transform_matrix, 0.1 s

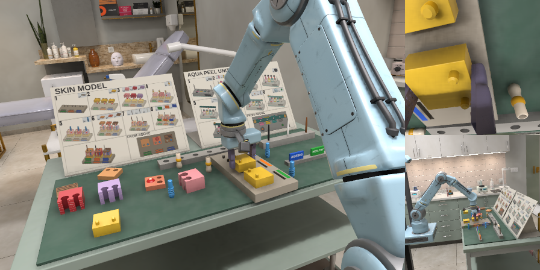R 574 -40 57, 0 -1 -100, -7 100 -1, 53. Camera -77 265 409, 89 -30 -34, -34 -94 -7
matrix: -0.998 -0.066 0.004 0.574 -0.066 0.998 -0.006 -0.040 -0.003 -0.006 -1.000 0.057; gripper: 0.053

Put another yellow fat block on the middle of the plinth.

matrix: -0.998 -0.066 0.003 0.574 -0.066 0.998 -0.006 -0.040 -0.003 -0.007 -1.000 0.052; gripper: 0.045
